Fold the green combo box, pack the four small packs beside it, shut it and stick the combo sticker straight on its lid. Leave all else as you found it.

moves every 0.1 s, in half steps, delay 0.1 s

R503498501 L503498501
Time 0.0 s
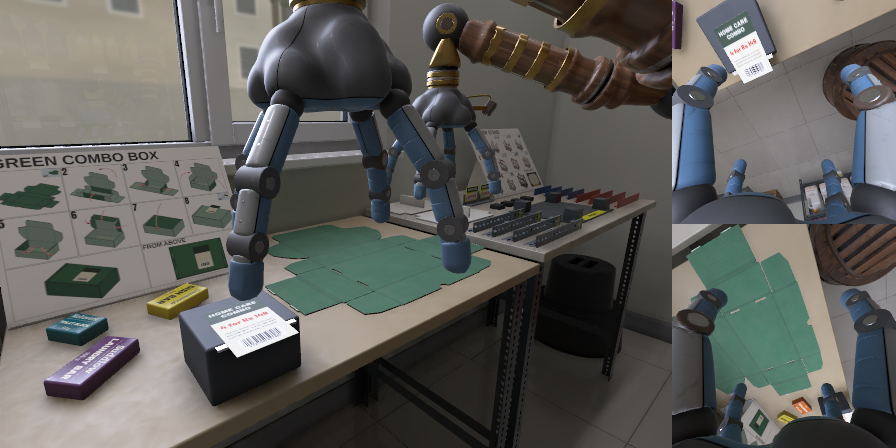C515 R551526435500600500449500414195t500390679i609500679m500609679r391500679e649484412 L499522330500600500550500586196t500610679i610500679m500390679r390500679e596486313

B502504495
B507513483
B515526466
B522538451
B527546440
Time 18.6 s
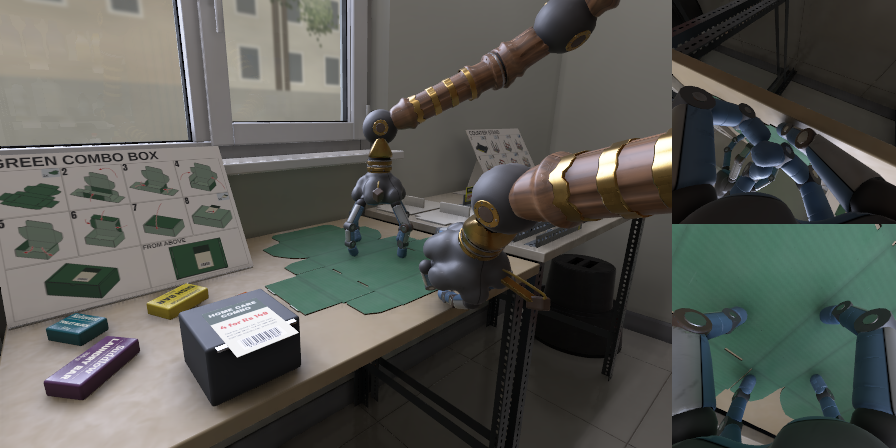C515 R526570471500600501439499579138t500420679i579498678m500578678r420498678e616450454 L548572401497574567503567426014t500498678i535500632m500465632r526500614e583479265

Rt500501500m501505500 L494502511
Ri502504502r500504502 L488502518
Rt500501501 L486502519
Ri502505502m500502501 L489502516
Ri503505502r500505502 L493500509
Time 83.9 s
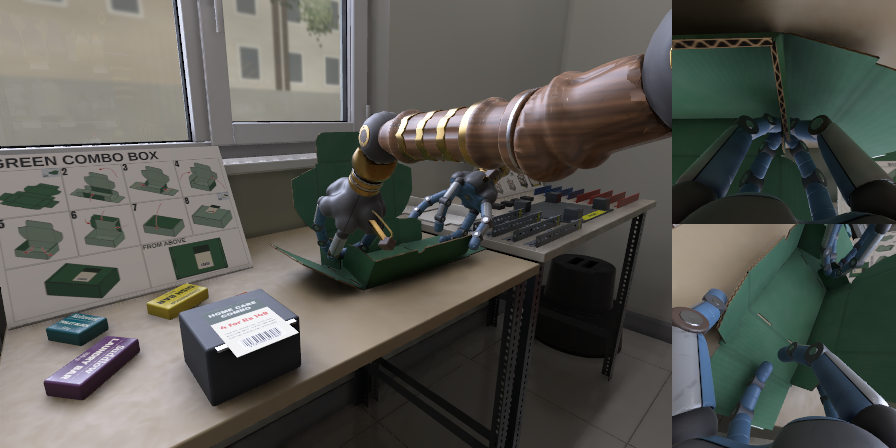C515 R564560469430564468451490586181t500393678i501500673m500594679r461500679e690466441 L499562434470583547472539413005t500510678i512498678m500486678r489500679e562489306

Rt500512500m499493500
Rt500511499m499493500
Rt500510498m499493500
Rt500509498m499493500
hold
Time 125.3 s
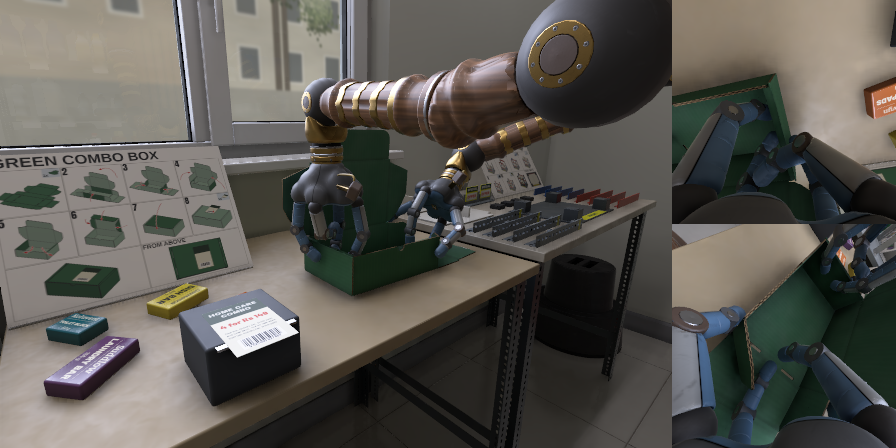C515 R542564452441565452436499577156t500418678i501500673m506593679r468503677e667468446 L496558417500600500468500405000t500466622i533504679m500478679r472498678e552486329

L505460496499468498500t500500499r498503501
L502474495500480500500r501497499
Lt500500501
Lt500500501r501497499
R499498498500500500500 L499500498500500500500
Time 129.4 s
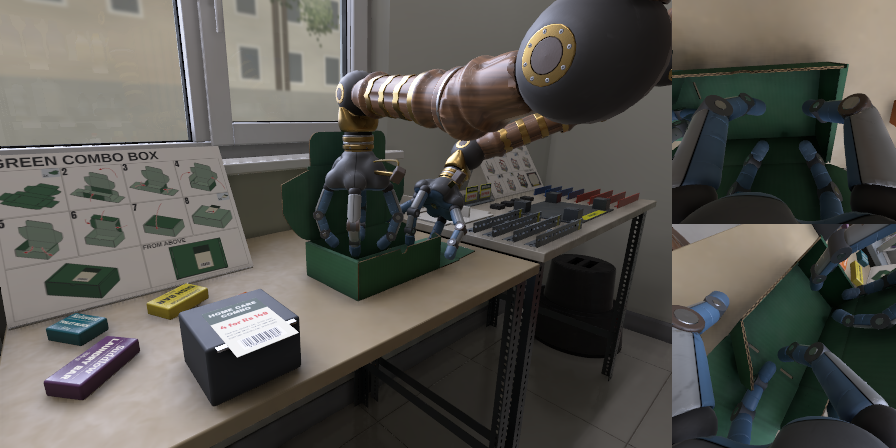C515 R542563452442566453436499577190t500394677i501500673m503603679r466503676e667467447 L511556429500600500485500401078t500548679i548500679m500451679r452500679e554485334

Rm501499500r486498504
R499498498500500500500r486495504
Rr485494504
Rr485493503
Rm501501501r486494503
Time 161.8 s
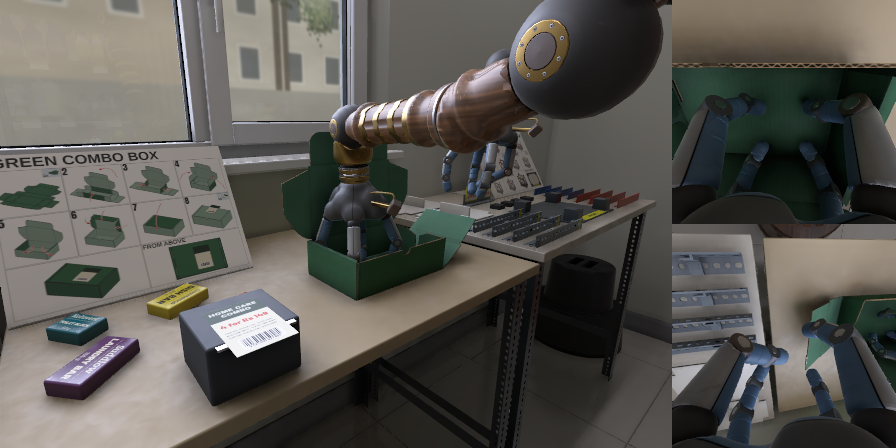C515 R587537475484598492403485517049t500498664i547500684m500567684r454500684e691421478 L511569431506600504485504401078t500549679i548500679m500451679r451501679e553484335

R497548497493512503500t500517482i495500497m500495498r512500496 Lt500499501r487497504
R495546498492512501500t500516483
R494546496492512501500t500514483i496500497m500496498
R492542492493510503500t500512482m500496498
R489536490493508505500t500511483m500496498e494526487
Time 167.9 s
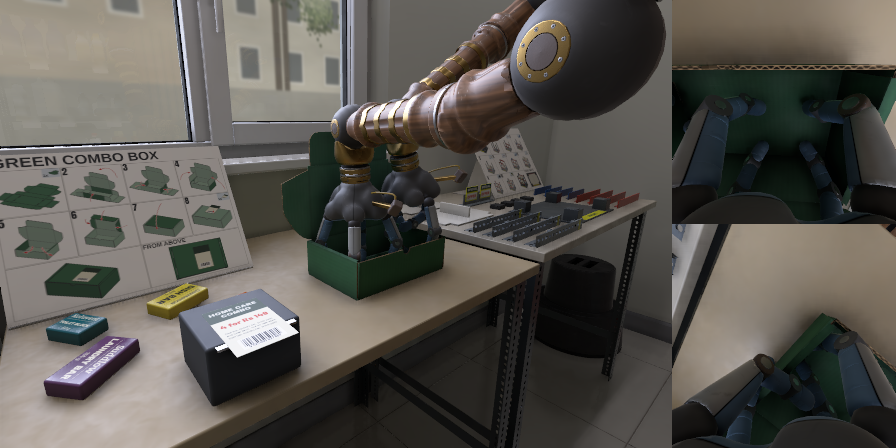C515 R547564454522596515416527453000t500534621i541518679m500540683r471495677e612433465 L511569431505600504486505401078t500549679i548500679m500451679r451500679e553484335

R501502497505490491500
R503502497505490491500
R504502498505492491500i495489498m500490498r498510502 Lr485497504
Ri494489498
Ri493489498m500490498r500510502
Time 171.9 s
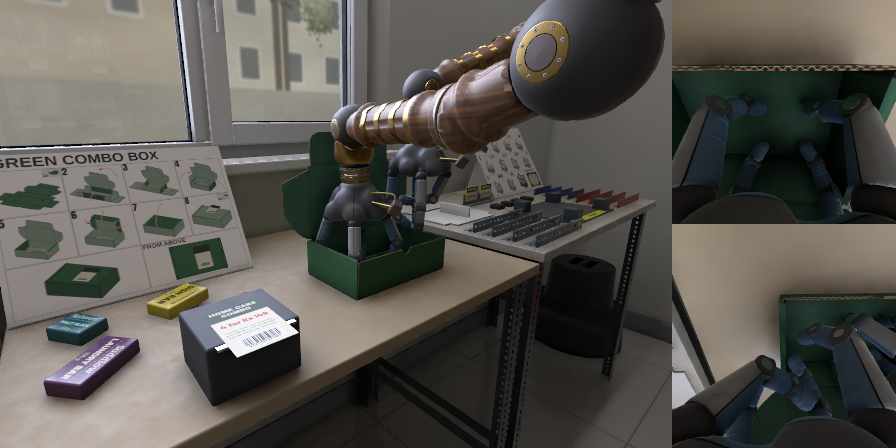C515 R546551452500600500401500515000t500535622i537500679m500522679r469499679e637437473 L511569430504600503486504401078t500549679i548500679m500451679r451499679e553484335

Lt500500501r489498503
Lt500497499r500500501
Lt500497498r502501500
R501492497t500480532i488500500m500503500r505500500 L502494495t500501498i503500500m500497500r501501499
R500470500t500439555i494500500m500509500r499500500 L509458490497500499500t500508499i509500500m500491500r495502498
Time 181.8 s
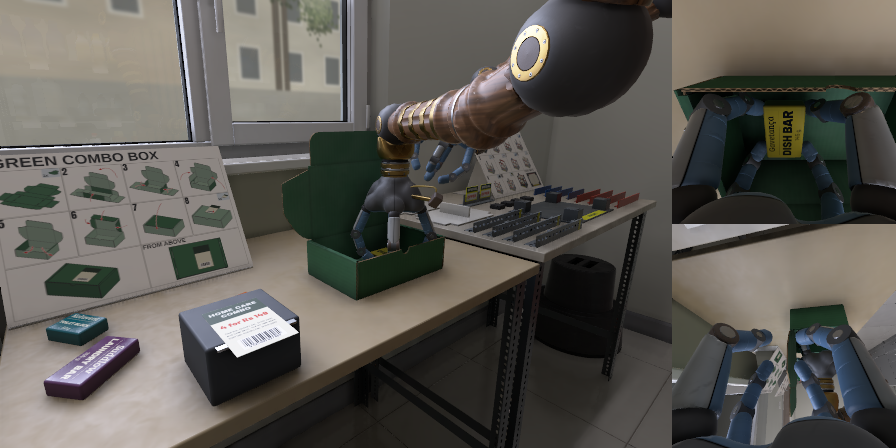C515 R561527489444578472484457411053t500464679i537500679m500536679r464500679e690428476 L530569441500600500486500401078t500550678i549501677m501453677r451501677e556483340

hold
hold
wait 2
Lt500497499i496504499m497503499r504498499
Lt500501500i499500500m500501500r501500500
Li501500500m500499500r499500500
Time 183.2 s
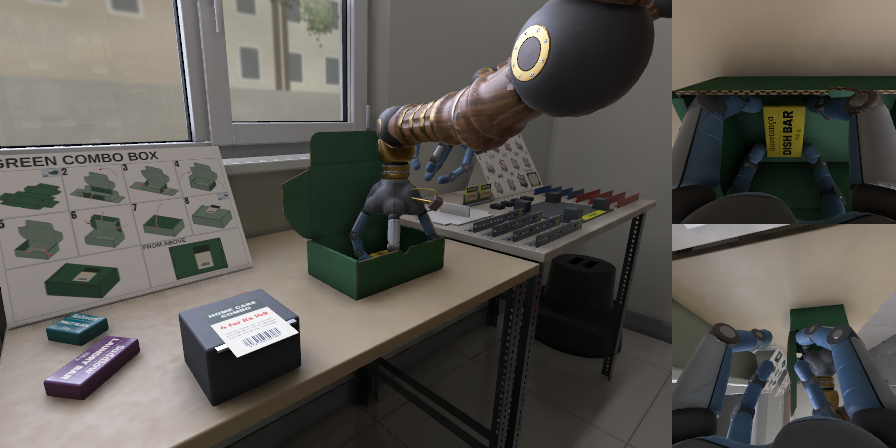C515 R561527489444578472484457411053t500464679i537500679m500536679r464500679e690428476 L530570441500600500486500401094t500557678i556500678m501444678r444501678e556483340

Lt500501500i502500500
Lr499500500
L499484498m500499500
L499456498
L499434494
L499430487
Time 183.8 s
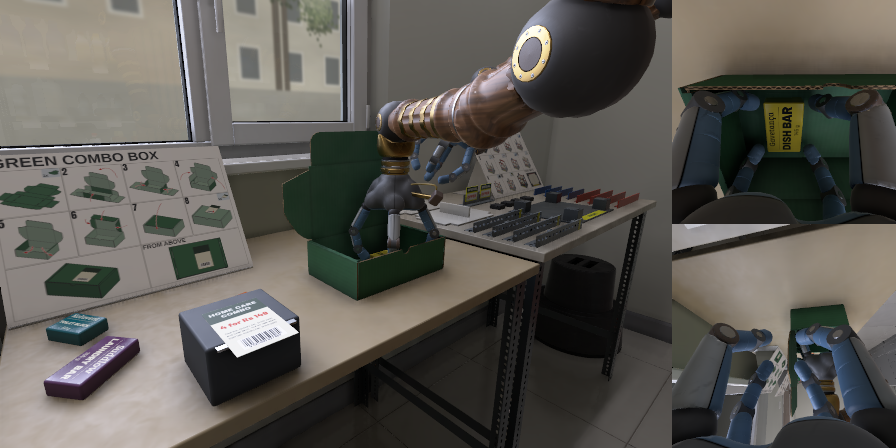C515 R561527489444578472484457411053t500464679i537500679m500536679r464500679e690428476 L530565441500600500486500401099t500559679i559500678m500441679r441500679e556484339

L496434476
L496438465
L477450451
L445470434
L424488424497498499500
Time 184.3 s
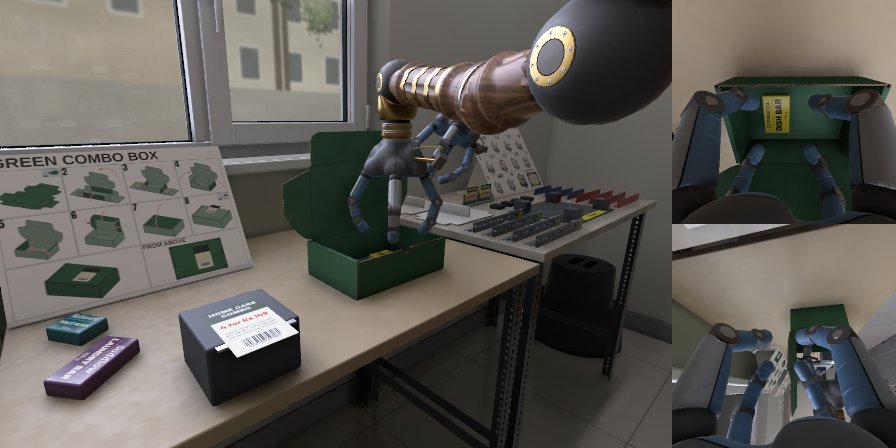C515 R562527489444578472484457411053t500464679i537500679m500536679r464500679e690428476 L528548434500600501486501401099t500559679i559500678m500441679r441500679e557485332

L418494420497496499500
L415494424500494500500
L415496425498492501500
L414496428498488501500
L413500431498486501500
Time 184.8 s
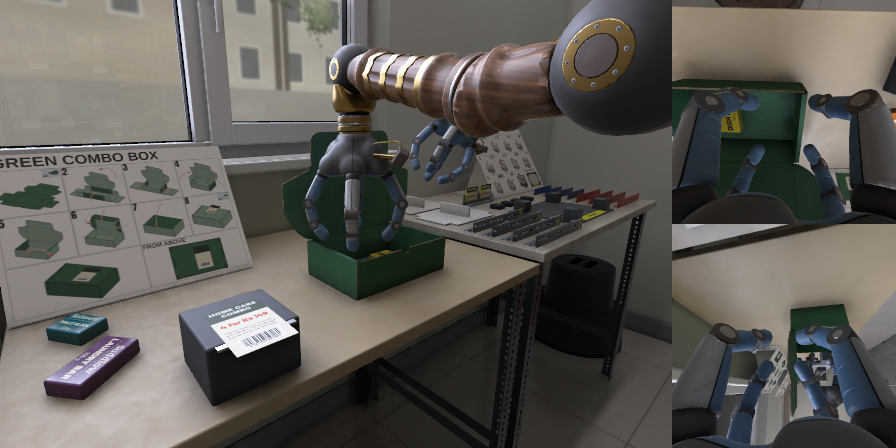C515 R561527489444578472484457411053t500464679i537500679m500536679r464500679e690428476 L506546414500600500490500401099t500559679i559500678m500441679r441500679e556487322

L408500439501486502500
L402498449501484502500
L397496457498482501500
L395498463498482501500
L394494467499482503500
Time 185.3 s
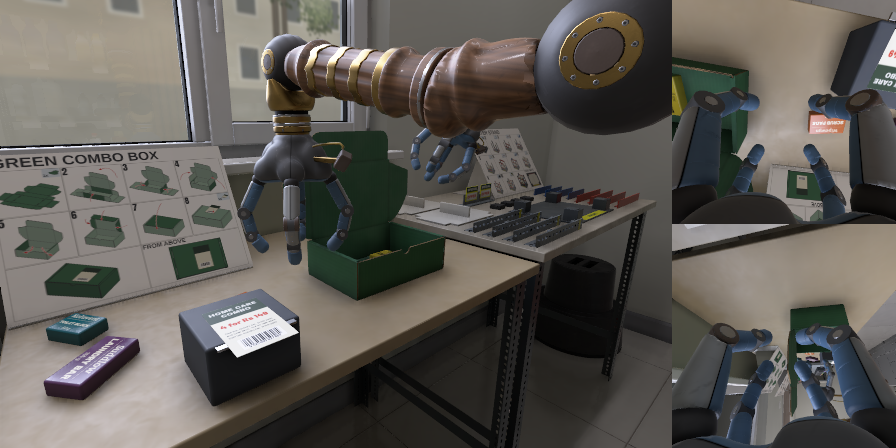C515 R561527489444578472484457411053t500464679i537500679m500536679r464500679e690428476 L480546399501600500505500400099t500559679i559500678m500441679r441500679e551487323

L394488467499482503500e457484547
L395484469501482502500
L396484471501482502500
L392482468499482503500
L392482468499482503500
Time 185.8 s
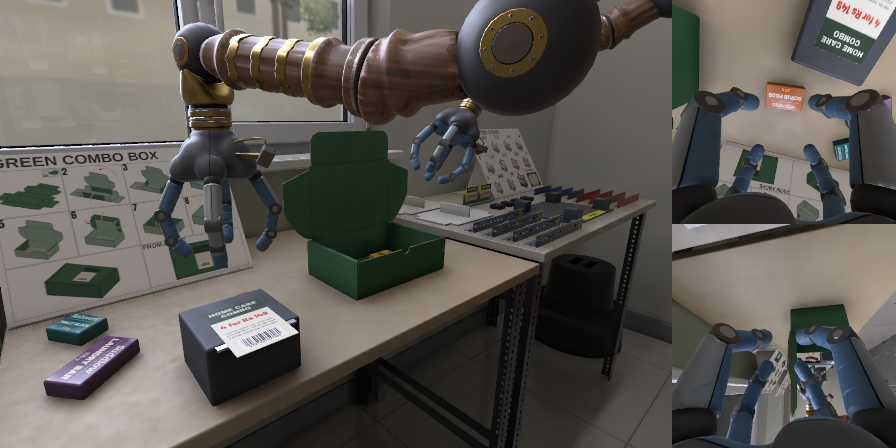C515 R561527489444578472484457411053t500464679i537500679m500536679r464500679e690428476 L451543390501600500521500402099t500559679i559500678m500441679r441500679e539482334

L393482470501482502500
L395482469501482502500
L395482469499482503500
L395482469499482503500
L398488466499482503500
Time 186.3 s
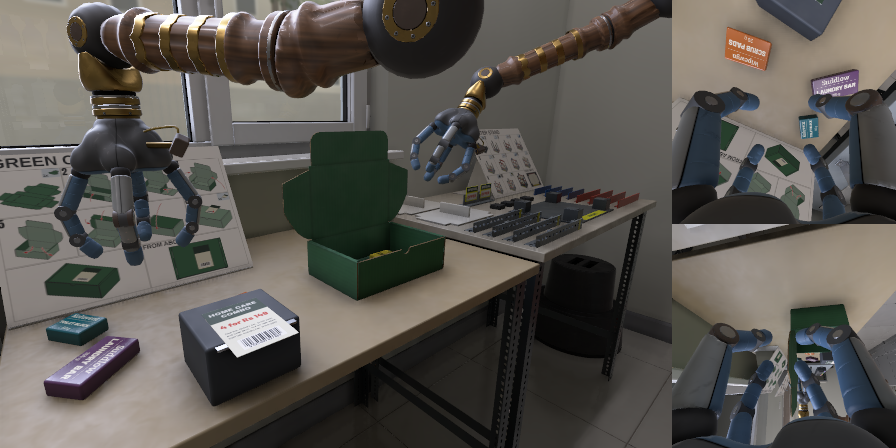C515 R561527489444578472484457411053t500464679i537500679m500536679r464500679e690428476 L421539382501600500538500407099t500559679i559500678m500441679r441500679e518472344

L402498460499482503500
L428504466501486502500
L467502484
hold
L504496500
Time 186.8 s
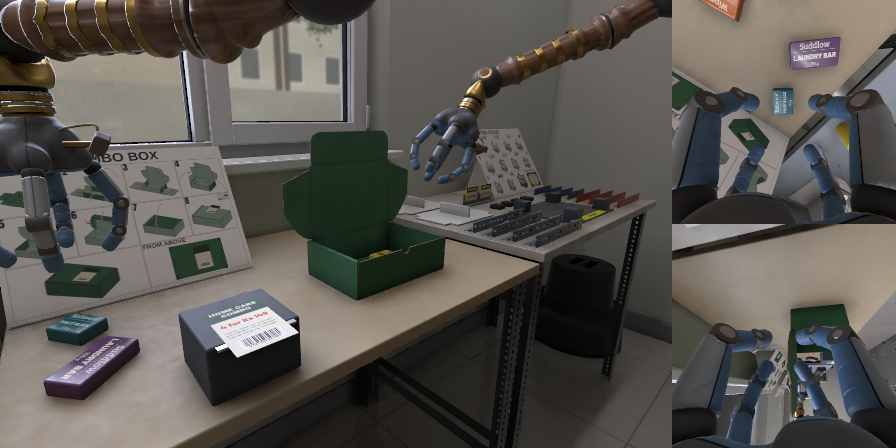C515 R561527489445579472484457411053t500464679i537500679m500536679r464500679e690428476 L400539375501600500549500413099t500559679i559500678m500441679r441500679e500460346

hold
R502504499 L502504499
R499516498e493524499 L501518497e496512506
R499532498e494540501 L501534497e497530508
R501540497e494546501 L502542499e495540504
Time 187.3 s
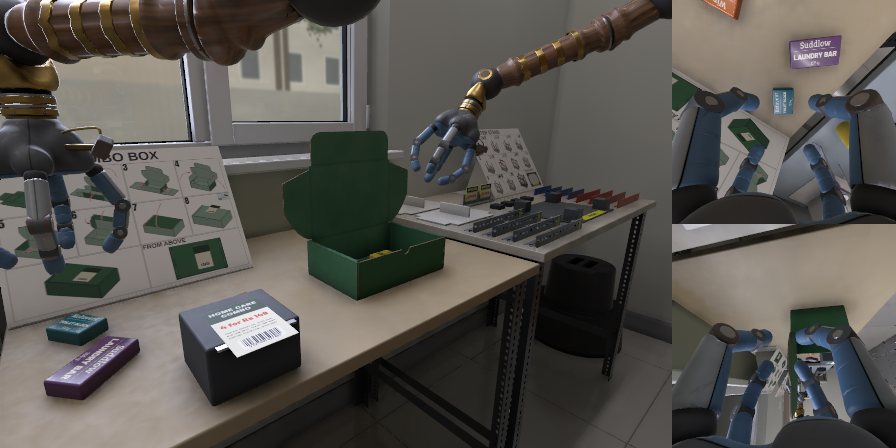C515 R561529489444578472484457411053t500464679i537500679m500536679r464500679e690430475 L400540375500600500549500413099t500559679i559500678m500441679r441500679e501462346

R502536499e494540502 L500536500e494536502
R501524497e494530501 L501524497e494524502
R501508497e494514501
Re492504501
hold
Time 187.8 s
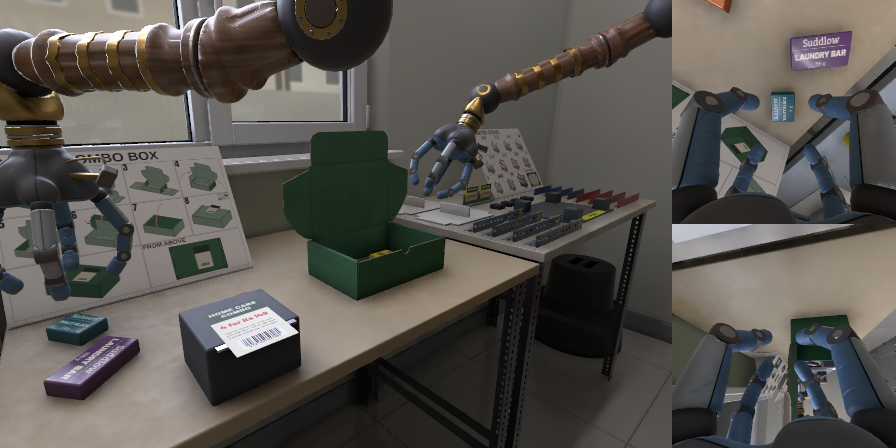C515 R561537489444578472484457411053t500464679i537500679m500536679r464500679e690438475 L400549375500600500549500413099t500559679i559500678m500441679r441500679e501471346

L502500499
hold
L502510499
L503540503t500497500i495500500m500505500r505500500
L504566505t500498500i498500500m500502500r502500500
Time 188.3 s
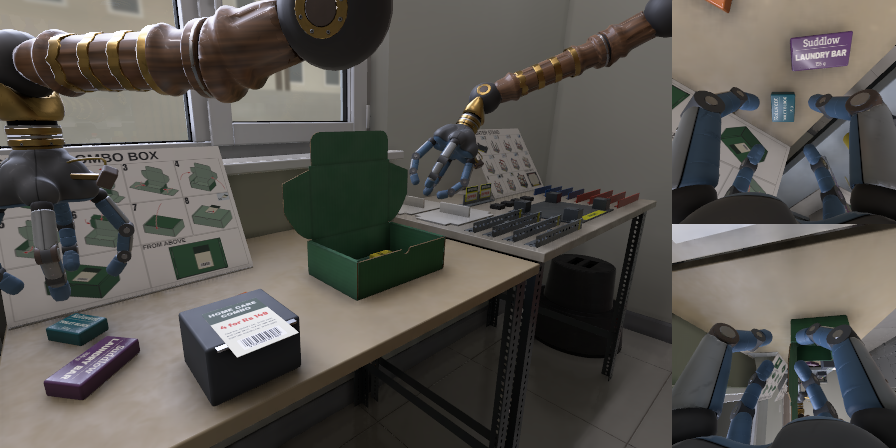C515 R561537489445578472484457411053t500464679i537500679m500536679r464500679e690438476 L400550375500600500549500413099t500559679i559500678m500441679r441500679e501471346

L503572503t500496499i495500499m500505499r505500499
L502564499t500499500i501500500m500499500r499500500
L501554497501498502500t500500501i501500501
L503540497t500501501
L502518499
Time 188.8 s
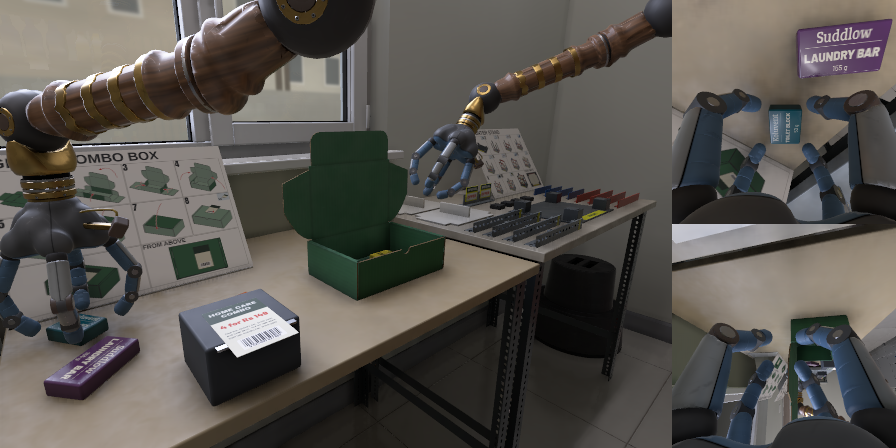C515 R561537489445578472484457411053t500464679i537500679m500536679r464500679e690438476 L401568376500600500550500413094t500557679i557500678m500444678r444500678e496468345

L502502499
hold
hold
hold
hold
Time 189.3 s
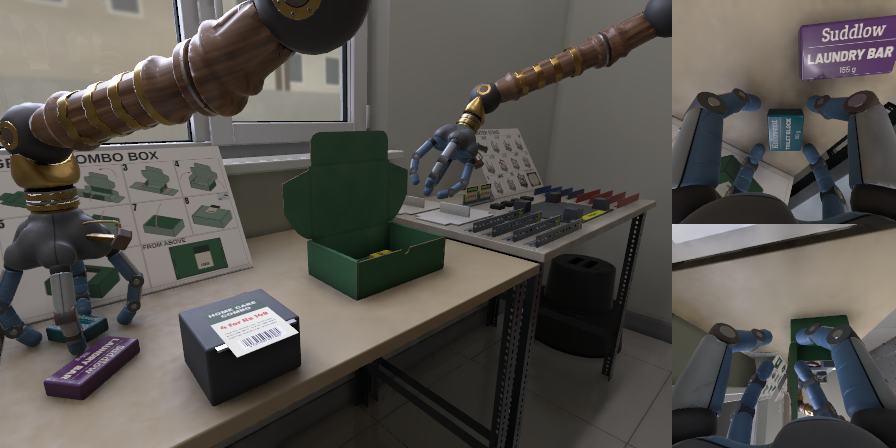C515 R561537489445578472484457411053t500464679i537500679m500536679r464500679e690438476 L401570376500600500550500413095t500557679i558500679m500443679r443500678e496467345

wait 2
Lt500496500i495500500m500503501r503500501
Lt500490500i490500500m500509501r509500501
L503498497t500487500i487500500m500512500r512500500
Lt500488500i487500500m500513500r513500500
Lt500497499i495500499m500505499r505500499
Lt500495498i492500497m499510497r509499497
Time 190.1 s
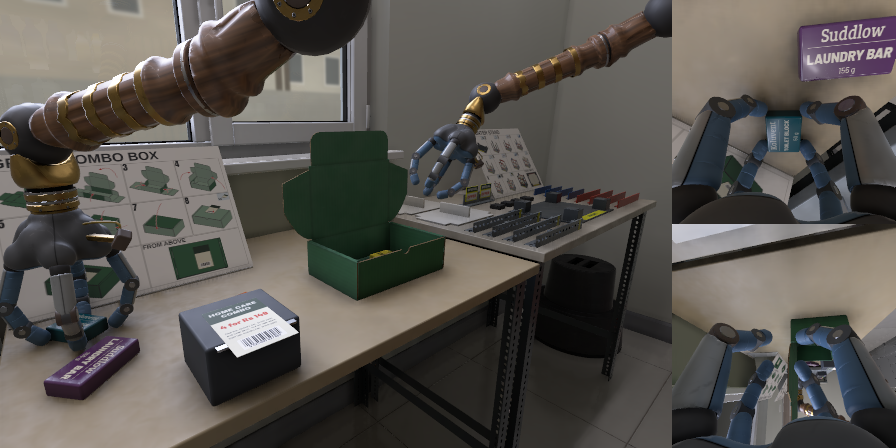C515 R561537489445578472484457411053t500464679i537500679m500536679r464500679e690438476 L401570376500600500550500413072t500544680i545500680m501453680r454501680e496468345

Lt500491496i487501494m499515494r514499494
L502496499i487501495
hold
Lm498512496r512497496
Li488502496m497512496r512496496
Li488503496
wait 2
R501496497 L501496497
R501484497e493490499 L501484497e488474503
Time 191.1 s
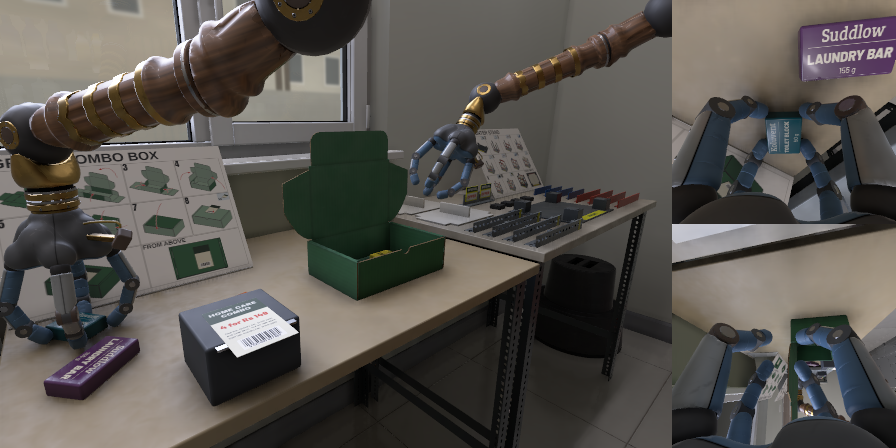C515 R561537489445578472484457411053t500464679i537500679m500536679r464500679e690438476 L401570376500600500550500413067t500543678i543499678m502456678r456502678e496468345

R502468499e491472500 L502466499e489456505
R502458499e491462500 L502454499i488504496m496512496r512495496e491446504
R501460497e491462500 L506458498e490448502
R501468497e492470501 L503468497e489456500
R501482497e492486501 L501482497e487474501
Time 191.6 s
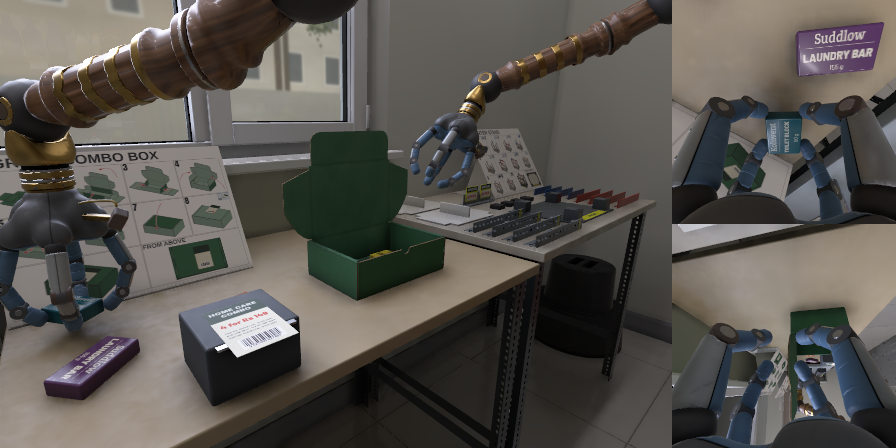C515 R561529489444578472484457411053t500464679i537500679m500536679r464500679e690430475 L401562376500600500550500413067t500543678i543500678m502456678r456502678e496459345

Re494500501 L502494499
Lt500492497i488505496m495512496r512494496
R502498499
hold
L503494497
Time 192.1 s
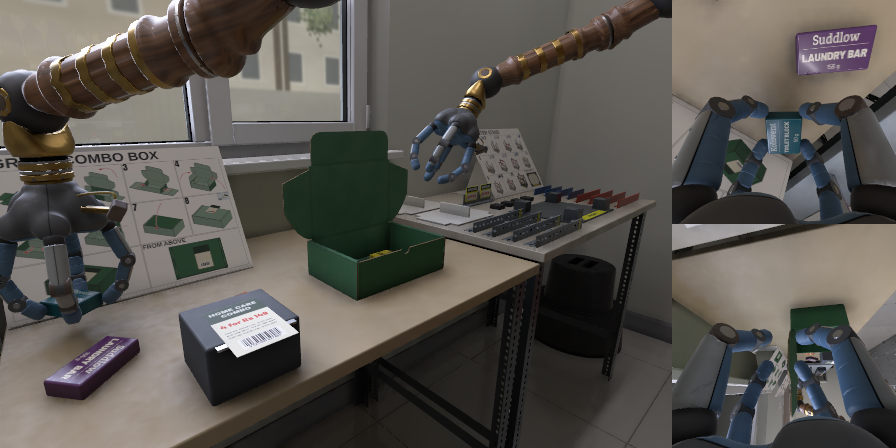C515 R561527489445578472484457411053t500464679i537500679m500536679r464500679e690428475 L401560376500600500550500413067t500543678i543500678m502456678r456501678e496457345

L506470493
L512442493500502500500
L532434508500510500500i488505496m494512496
L554444529499516498500
L576464535499520498500
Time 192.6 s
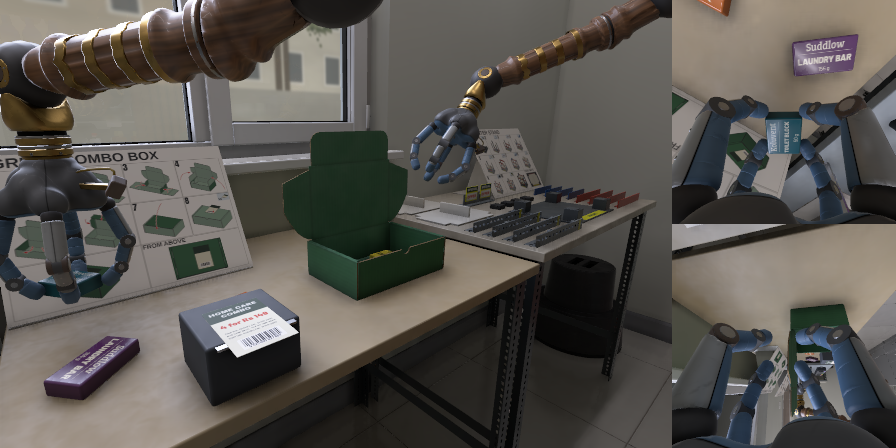C515 R561527489445578472484457411053t500464679i537500679m500536679r464500679e690428475 L404550376499600500547501412067t500543678i543500678m502456678r456501678e503463345

L590482531499522498500
L599494527499522498500
L601498526499520498500i493498498m494514495
L602502524499520498500i496496499m494515495r513495496
L602502524499522498500i496495499
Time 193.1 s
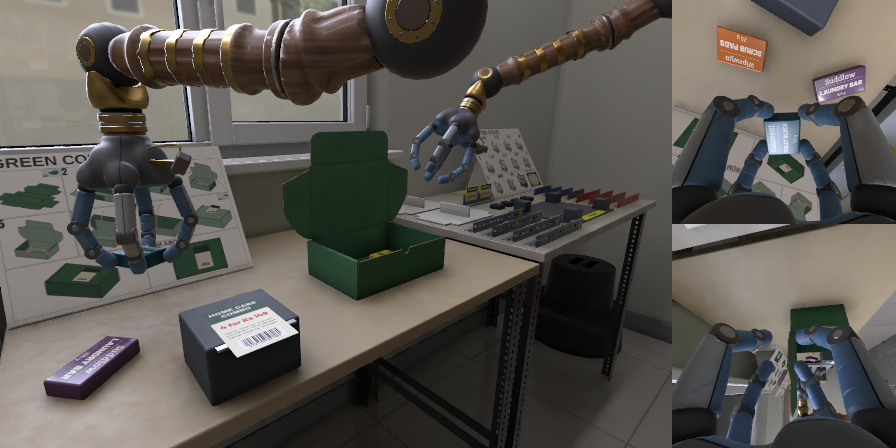C515 R561527489444578472484457411053t500464679i537500679m500536679r464500679e690428475 L427545384499600500530500405067t500541677i538505676m500454678r456501678e523475342

L604502523501522497500t500495498m495514495
L602500525501522497500t500497499i495497498r513493496
L602500524501522497500i494498498m496515495
L602502524501520497500i493498498r512492496
L602502524499520498500i494497498
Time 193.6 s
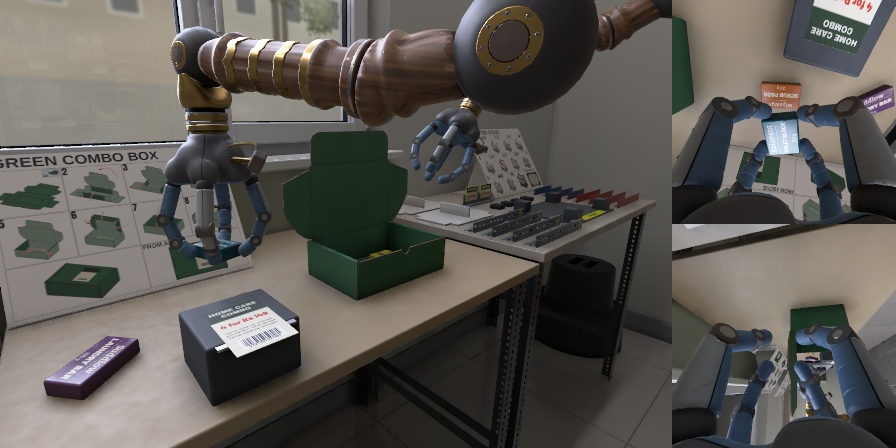C515 R561527489444578472484457411053t500464679i537500679m500536679r464500679e690428475 L455545391499600500510500400065t500538676i540502677m499454678r457502678e541483332

L601500526499520498500r512491496
L601500526501518497500t500499500
L601500526501518497500i494497498
L596500530501516497500i494496498
L592500537499512498500
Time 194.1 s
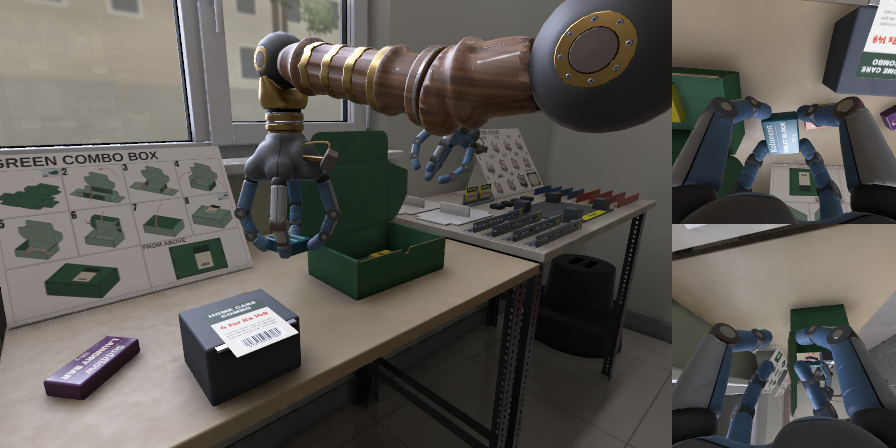C515 R562527489444578472484457411053t500464679i537500679m500536679r464500679e690428475 L482545399499600500492500400066t500539677i540502677m499454678r457502678e553487322

L588500547499508498500
L583500556i494496498m497516495
L579500562
L576502565t500500499i494495498
L568506571t500501500
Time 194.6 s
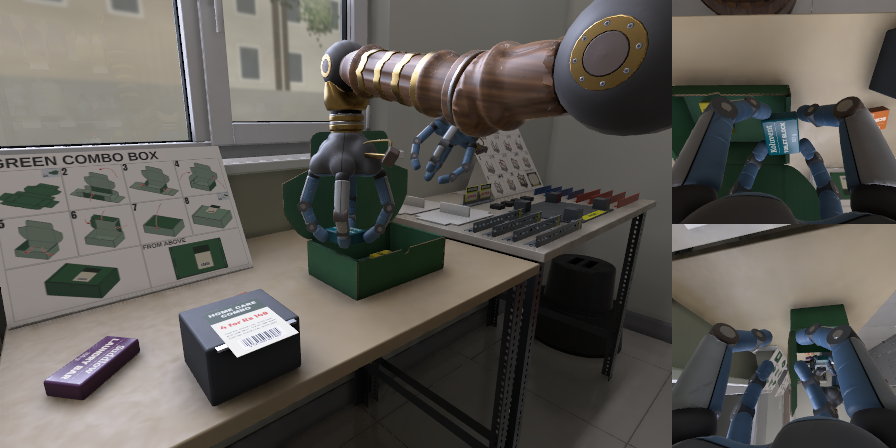C515 R562527489444578472484457411053t500464679i537500679m500536679r464500679e690428475 L506546413500600499486499401066t500538677i540502677m499454679r457502678e556487322

L559512570m497516494
L535506546t500497499i491499497m501515495r511498496
L513500514t500496499
hold
Lm498512496r511496496
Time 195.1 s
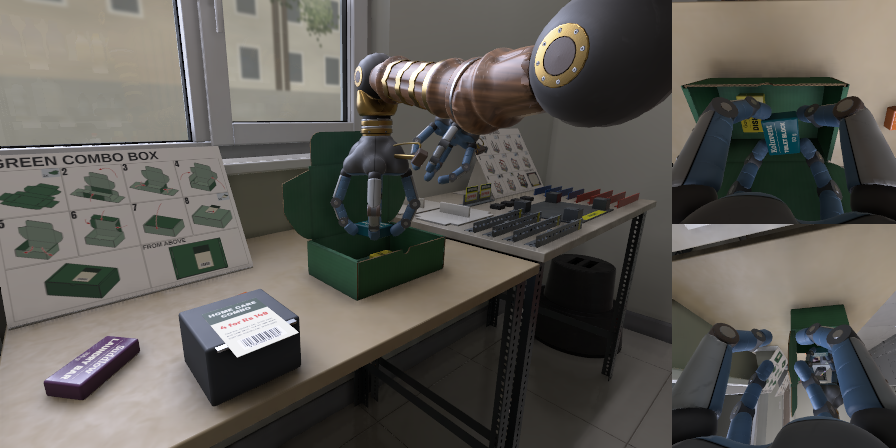C515 R561527489444578472484457411053t500464679i537500679m500536679r464500679e690428475 L519548427500600499486499401063t500538676i540502677m501456678r457504677e556486330

hold
Li491499496m497511496
L499500498r511495496
Lm496511496
L498498496m496511497
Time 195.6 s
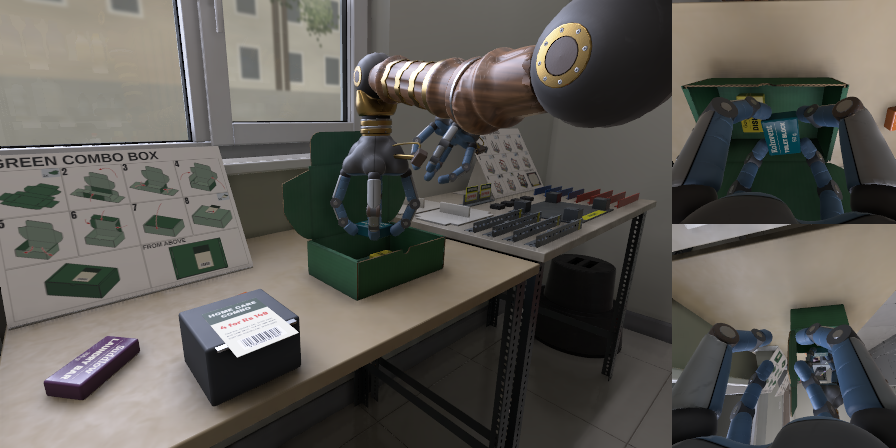C515 R562527489444578472484457411053t500464679i537500679m500536679r464500679e690428475 L519548427500600499486499401062t500537676i539502677m501456678r457504677e556486330

L498498496
Li492499497
Lm496512496r512494496
L495510498
L482532499m495512496
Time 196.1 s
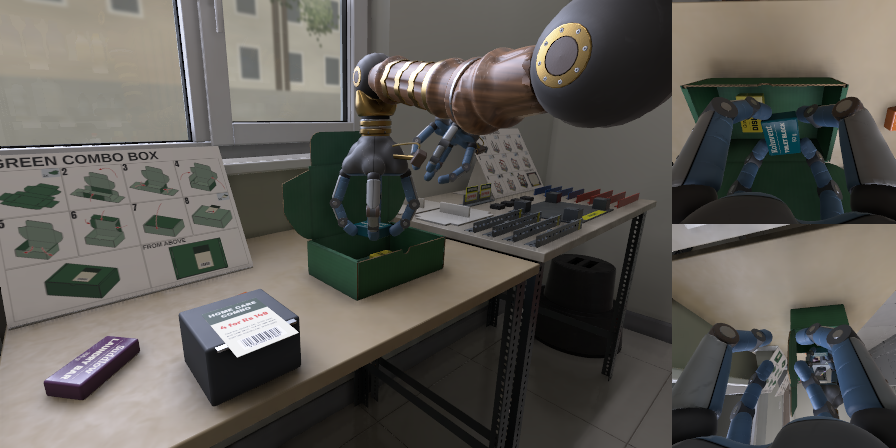C515 R562527489444578472484457411053t500464679i537500679m500536679r464500679e690428475 L519548427500600499486499401062t500537676i539502677m501456678r457504677e556486330

L477550497
L484558498
L491556500i492500497
L496550500r512493496
L499542498m495512496
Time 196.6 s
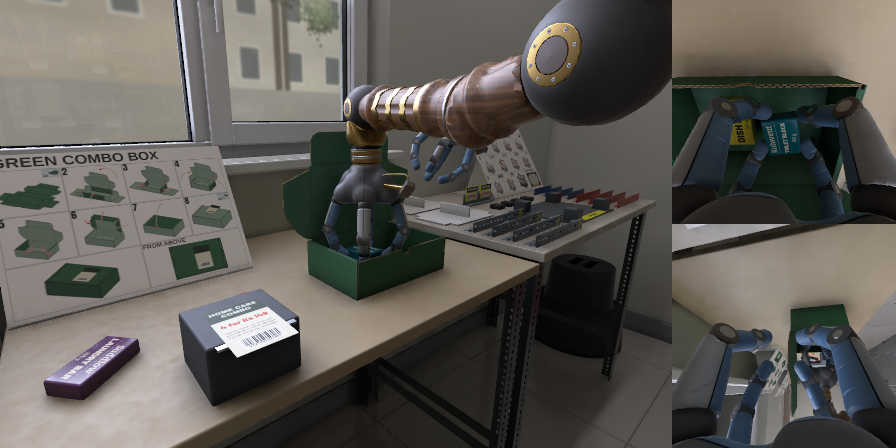C515 R561527489444578472484457411053t500464679i537500679m500536679r464500679e690428475 L515562427501600499486499401062t500537676i539502676m501456678r457504677e555485331

L501534497
L499522498i493499498m494512496
L499508498
hold
hold
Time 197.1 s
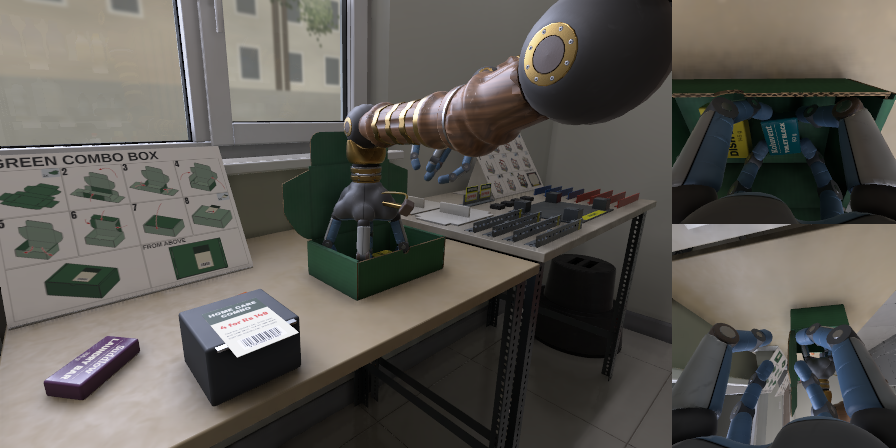C515 R562527489444578472484457411053t500464679i537500679m500536679r464500679e690428475 L514569427500600499486499401062t500537676i538502677m500456678r457504677e554485332

hold
Lt500499500i496499499m497507498r507496498
Lt500499500i499500500m500501500r501500500
Lt500501500i501500500m500499500r499500500
Lt500502500i502500500m500499500r499500500
Lt500503500i502500500m500498500r498499500
Lt500503500i503500500m500498500r497499500
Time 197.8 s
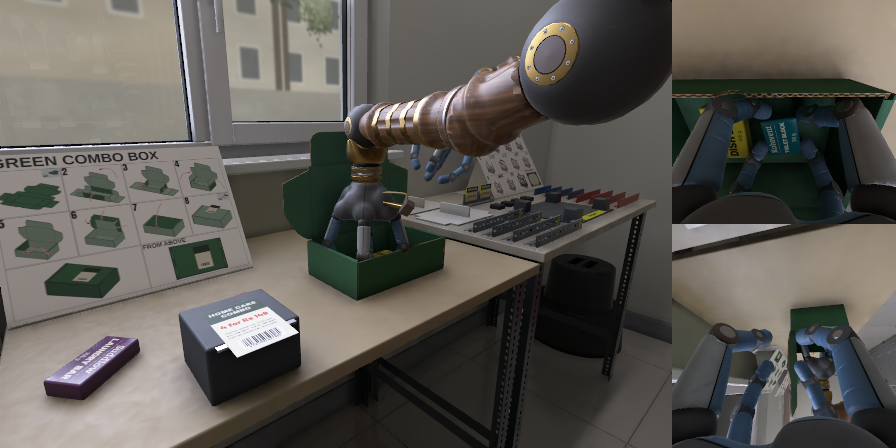C515 R561527489444578472484457411053t500464679i537500679m500536679r464500679e690428475 L515569427500600499486499401065t500538676i540502677m501454678r455505678e554485332

Lt500511501i510499501m499492500r491498500
Lt500516502i515499501m499488500r487497500
Lt500514501i514498501m500491500r490497500
Lt500509501i509499501r495498501
Lt500505501i506499501
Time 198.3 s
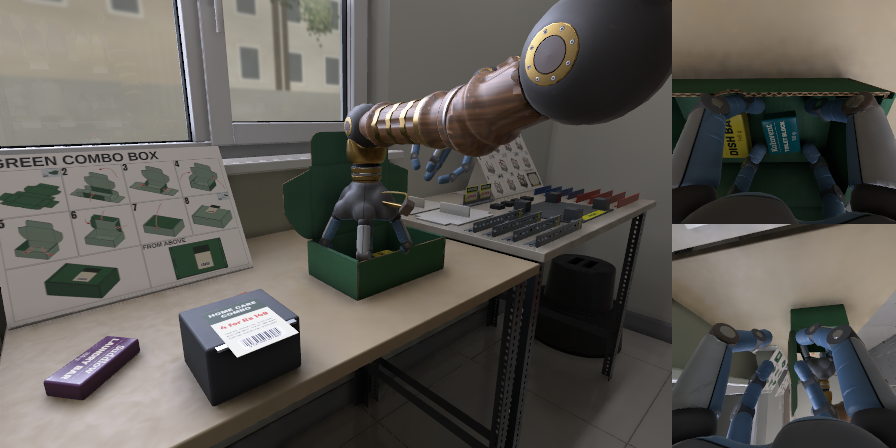C515 R561527489444578472484457411053t500464679i537500679m500536679r464500679e690428475 L514569427500600499486499401091t500554678i553501678m500444678r443501678e554485332

Lt500504501i504500501
Lm500498501
Li502500500
L501486497i502500500
L501458497m500498500
L504438498t500499500i499500500m500500499
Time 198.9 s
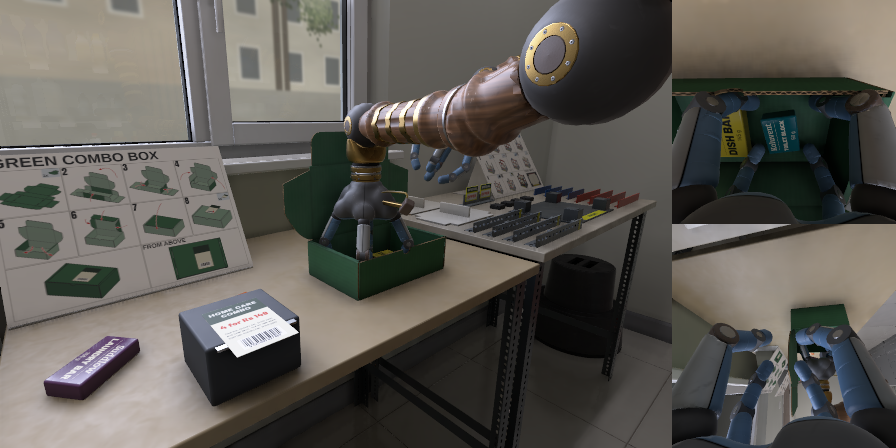C515 R561527489444578472484457411053t500464679i537500679m500536679r464500679e690428475 L515568427500600499486499401099t500560679i560500679m500441679r442501679e554485332

L510432498t500498500
L519434494500500500500m500501500
L530436494
L517448479
L477466451500502500500
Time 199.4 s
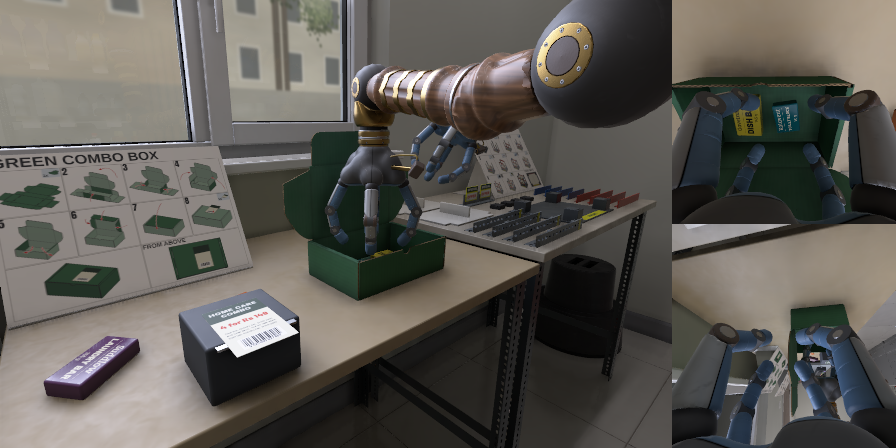C515 R562527489444578472484457411053t500464679i537500679m500536679r464500679e690428475 L519551427500600500486500401098t500558679i559500679m500442679r442501679e556486329

L439482430499504498500
L424492424499508498500
R498498496500500500500 L422496429500510500500
L420500432498510501500
L419500435498512501500
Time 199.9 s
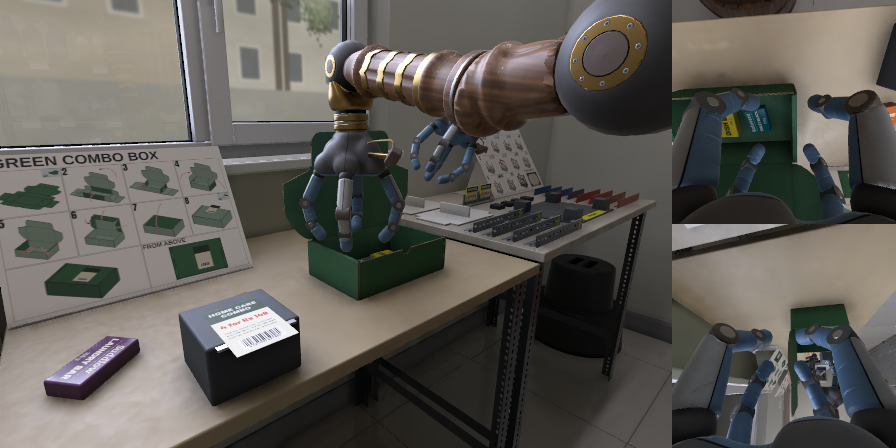C515 R561527489444578472484457411053t500464679i537500679m500536679r464500679e690428475 L504546411500600500480500402097t500558679i559500679m500442679r442500679e556487321

L418500435500516500500
L417498438500520500500
L417498438499522503500
L415500439499522503500
L415500439500522500500
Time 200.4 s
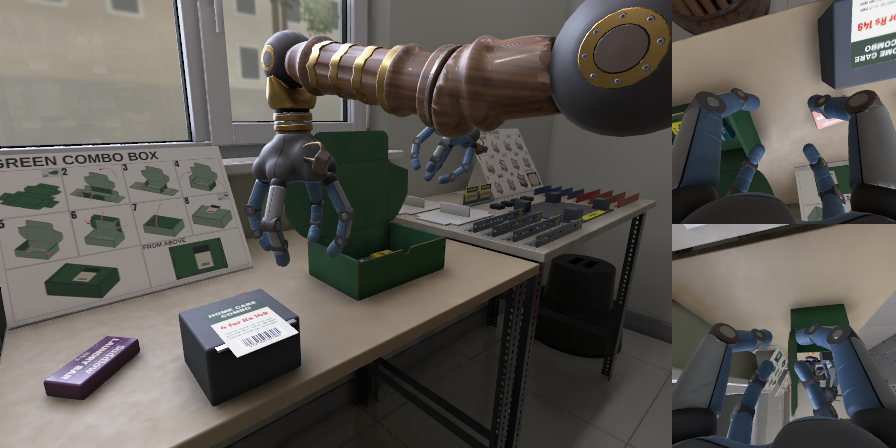C515 R561527489444578472484457411053t500464679i537500679m500536679r464500679e690428475 L482546394501600500464500407097t500558679i559500679m500442679r442500679e554487319

L416498441500524500500
L415498439499524503500
L414498441499524503500
L416500441499524503500e464490527
L416498441501524502500
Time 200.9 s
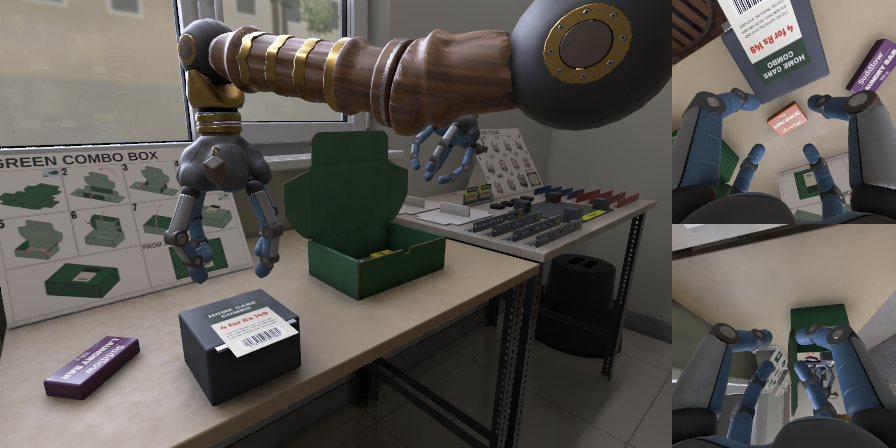C515 R561527489444578472484457411053t500464679i537500679m500536679r464500679e690428475 L458546378501600500444500417097t500558679i559500679m500442679r442500679e546486323

L416498441501524502500
L415498439499524503500
L416500441499524503500
L416504442499524503500
L418512442499524503500
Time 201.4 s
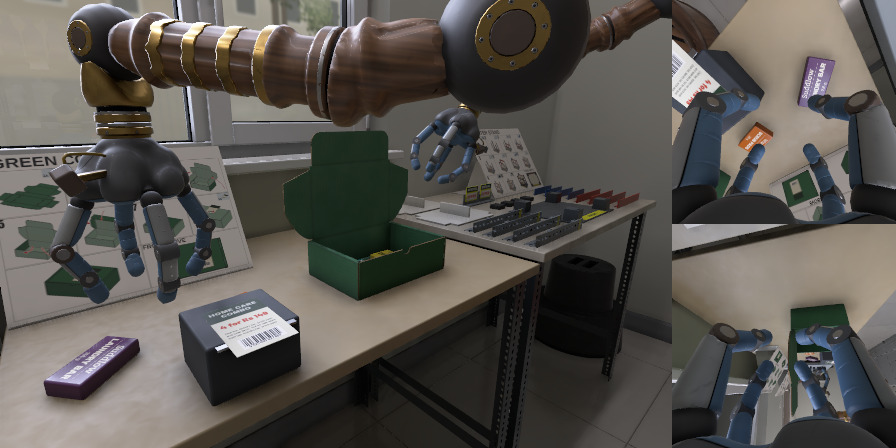C515 R561527489444578472484457411053t500464679i537500679m500536679r464500679e690428475 L435546362501600500426501433097t500558679i559500679m500442679r442500679e533482328

L436514453499518503500
L470508476
L493500494499502503500
hold
hold
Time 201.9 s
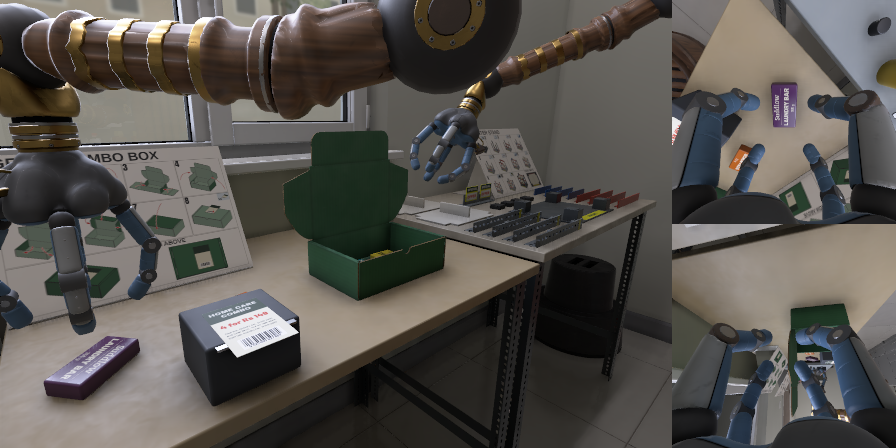C515 R561527489444578472484457411053t500464679i537500679m500536679r464500679e690428475 L421548353500600500418500443097t500558679i559500679m500442679r442500679e523478330

hold
hold
L502500499
hold
hold
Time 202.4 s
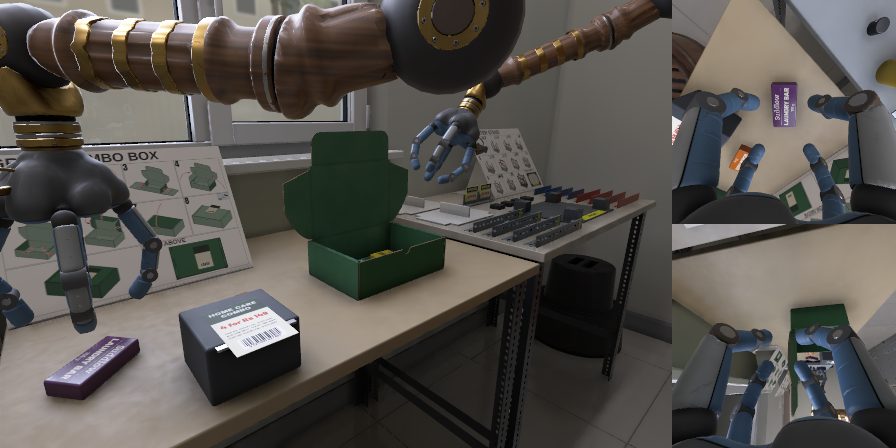C515 R561527489444578472484457411053t500464679i537500679m500536679r464500679e690428475 L421548353500600499418500443097t500558679i559500679m500442679r442500679e523478330

L502498499
hold
L502502499t500501500i501500500m500499500r498500500
L502532495
L501564493
L501574493
L501566497
